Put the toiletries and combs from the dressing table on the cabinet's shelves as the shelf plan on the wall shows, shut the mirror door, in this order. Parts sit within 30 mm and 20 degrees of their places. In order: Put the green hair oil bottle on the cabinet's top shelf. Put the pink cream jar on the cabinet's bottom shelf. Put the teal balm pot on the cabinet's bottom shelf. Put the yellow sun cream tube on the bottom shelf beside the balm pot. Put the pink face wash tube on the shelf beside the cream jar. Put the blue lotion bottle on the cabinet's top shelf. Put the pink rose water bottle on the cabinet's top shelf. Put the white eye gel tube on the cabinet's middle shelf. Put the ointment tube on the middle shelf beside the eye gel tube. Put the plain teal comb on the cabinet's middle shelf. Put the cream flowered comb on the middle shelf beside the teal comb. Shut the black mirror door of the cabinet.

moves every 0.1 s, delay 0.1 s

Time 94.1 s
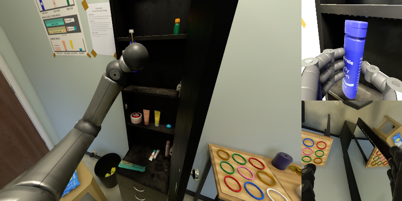C525 R569549260477593529403480484126t500425645i523574647m500574647r477574647e615515174 L472504391479506598598500521024t500522645i523480647m500480647r477481647e428573332 E517525

L490445503500488500500
L490445503501488500500
L490446505501489500500
L490446508500490501500
L490448514500490501500
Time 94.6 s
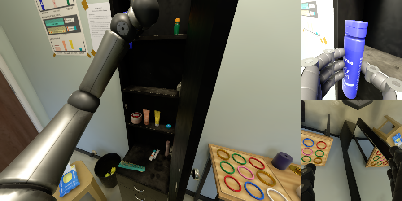C525 R569549260477593529403480484126t500425645i523574647m500574647r477574647e615515174 L466475394457506590590500543024t500522645i523480647m500480647r477481647e434542331 E517525

L491453522501491500500
L494468532501492500500
L497483541501493500500
L499497542501495500500
L500505535501497500500
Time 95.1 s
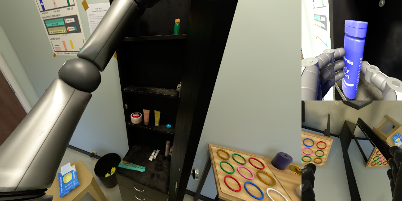C525 R569549260477593529403480484126t500425645i523574647m500574647r477574647e615515174 L463457410442506582582500558024t500522645i523480647m500480647r477481647e445516321 E517525

L500510525501498501500
L500511515
L499508508
hold
L499501500500501500500
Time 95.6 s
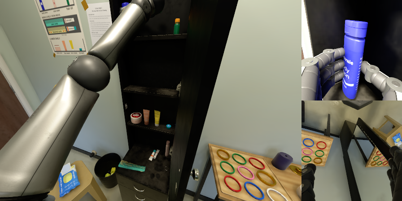C525 R569549260476593529403480484126t500425645i523574647m500574647r477574647e615515174 L463461420440505580580500560024t500522645i523480647m500480647r477481647e453514318 E517525

hold
L499500498
L498500497
L497501496
L497501496
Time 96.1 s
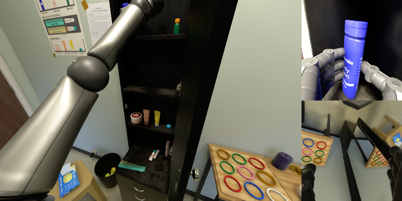C525 R569549260476593529403480484126t500425645i523574647m500574647r477574647e615515174 L463462420441505580580500559024t500522645i523480647m500480647r477481647e452515319 E517525

L497500496
L498501497
L499502498
L499504499
L498505498
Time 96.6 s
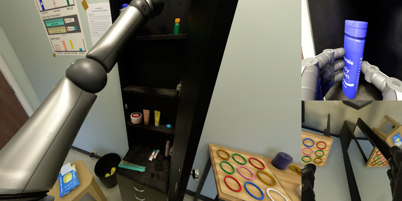C525 R569549260476593529403480484126t500425645i523574647m500574647r477574647e615515174 L462463419441505580580500559024t500522645i523480647m500480647r477481647e450516320 E517525

L498505498
L498499499
hold
hold
hold
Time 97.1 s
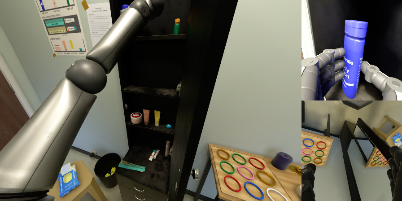C525 R569549260476593529403480484126t500425645i523574647m500574647r477574647e615515174 L463464419441505580580500559024t500523645i523480647m500481647r477481647e449517321 E517525

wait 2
Lt500491497i500506498m500506498r500505499
Lt500497499i500502499m500502499r500502499
Lt500501500i500499500m500499500r500499500
hold
Lt500501500i500499500m500499500r500499500
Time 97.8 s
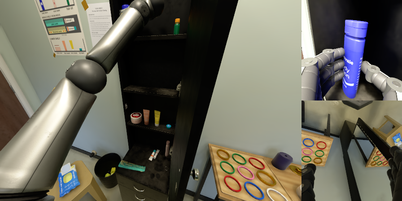C525 R569549260476593529403480484126t500425645i523574647m500574647r477574647e615515174 L462464419441505580580500559026t500524645i523479647m500480647r477480647e449517321 E517525

Li500499500m500499500r500499500
Lt500503500i500497500m500497500r500497500
Lt500507500i500492500m500493500r500492500
Lt500510500i500490500m500490500r500489500
Lt500509500i500491500m500490500r500490500
Lt500505500i500494499
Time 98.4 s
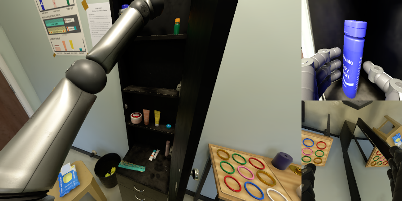C525 R569549260476593529403480484126t500425645i523574647m500574647r477574647e615515174 L463464419441505580580500559041t500531645i523471647m500472647r477471647e449517321 E517525

hold
hold
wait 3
L499500497
L506502488
L514505476
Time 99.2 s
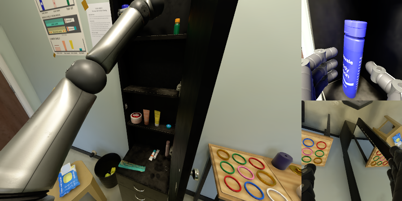C525 R569549260476593529403480484126t500425645i523574647m500574647r477574647e615515174 L463464418441505580580500559049t500534645i523467646m500467647r477467647e449517321 E517525

L520508464501502501500
L521511456502504502500
L516514452503507503500
L511518452504510505500
L508530459505512507500
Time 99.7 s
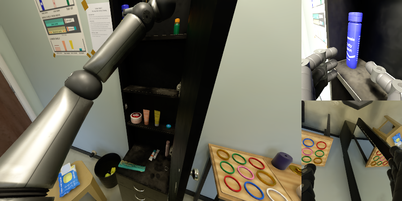C525 R569549260476593529403480484126t500425645i523574647m500574647r477574647e615515174 L473469400446501584584501554049t500534645i523467646m500467647r477467647e440526326 E517525

L507543468505513508500
L507550479505514509500e468550509
L508552486504515509500e467549505
L508552490504516510500e464545498
L507551492503516511500e461540493
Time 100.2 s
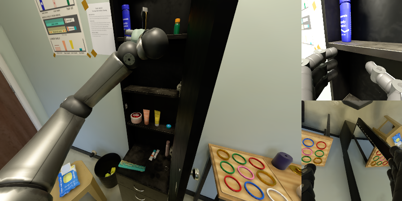C525 R569549260476593529403480484126t500425645i523574647m500574647r477574647e615515174 L479491385470486594594511531049t500534645i523467646m500467647r477467647e423550331 E517525

L507549493502516510500
L507548494501516510500
L507549495500516511500
L507548495499516510500
L507548495497516510500e465519478
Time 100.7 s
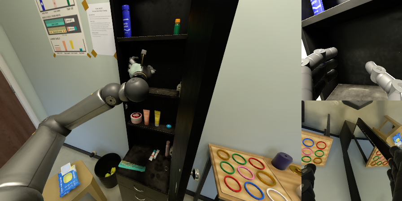C525 R569549260476593529403480484126t500425645i523574647m500574647r477574647e616515174 L484518382503479598595530503049t500534645i523467646m500467647r477467647e401567324 E517525

L507548495495516509500e471525479
L508549495494516508500e473524479
L508548494493516508500e474514479
L508547494492516507500e478506479
L509547493491516505500
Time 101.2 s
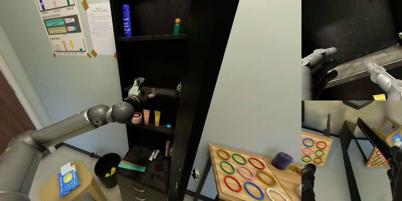C525 R569549260476593529403480484126t500425645i523574647m500574647r477574647e616515174 L489545379535491593586544472049t500534645i523467646m500467647r477467647e385576313 E517525

L509547493490516504500
L509547493488516503500
L509546494488516502500
L509545493488516500500
L509546493488515499500
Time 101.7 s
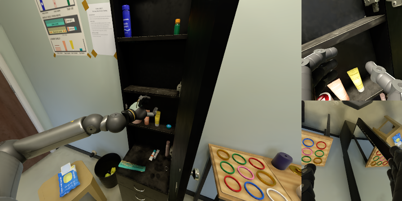C525 R569549260476593529403480484126t500425645i523574647m500574647r477574647e616515174 L495571376561511579570540441049t500534645i523467646m500467647r477467647e376578304 E517525

L509546492488515499500e496504494
L509548492488515498500e498505496
L510548492488514497500
L511551492488514496500
L511552492489514496500
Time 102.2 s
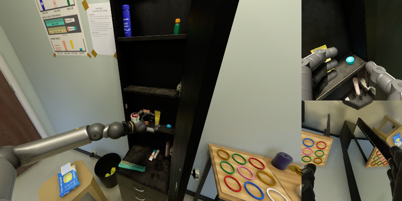C525 R569549260476593529403480484126t500425645i523574647m500574647r477574647e616515174 L501598372580525555551522417049t500534645i523467646m500467647r477467647e374581300 E517525

L511551492490513496500
L510547492491511496500
L509542492493508496500
L508534493495506497500
L505521495
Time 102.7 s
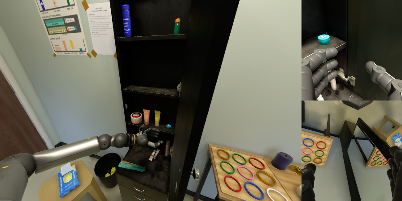C525 R569549260477593529403480484126t500425645i523574647m500574647r477574647e616515174 L507624367591526532532502405049t500534645i523467646m500467647r477467647e379592301 E517525

L501506499
Le501498502
hold
hold
L500499499
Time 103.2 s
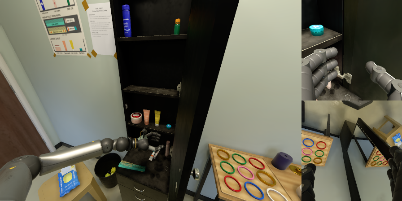C525 R569549260477593529403480484126t500425645i523574647m500574647r477574647e616515174 L508630366592525529530500404049t500534645i523467646m500467647r477467647e381594302 E517525

R500503499e500503501 L500502499e501503501
R500509499e500509501 L500509499e501509501
R500516499e500516500 L500516499e501516501
R499522499e501521501 L500522499e501521500
R499526499e503524501 L499525499e501524500
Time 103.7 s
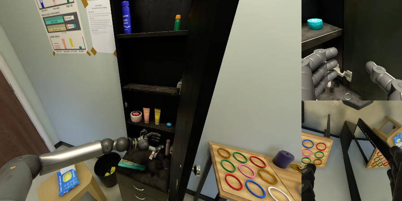C525 R569550260476593529403480484126t500425645i523574647m500574647r477574647e616514174 L508631366592525529530500404049t500534645i523467646m500467647r477467647e381593302 E517525

R500523499e502522501 L499522499e501522500
R500520498e500520500 L500520499e501521501
R499518498e499519500 L500518499e501520501
R499519499e499519501 L500518499e501520501
R500520499e500520501 L499519500e501521501
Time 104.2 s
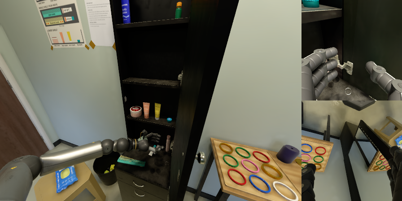C525 R569551260477593529403480484126t500425645i523574647m500574647r477574647e617515174 L508632366592525529530500404049t500534645i523467646m500467647r477467647e381594302 E517525

R500521499e500521501 L500521500e501522500
R500520499e500520500 L500520499e501522500
R500519499e499519500 L500518499e500520500
R499515499e497517500 L499515499e499518501
R499508499e496511500 L499508499e499513501
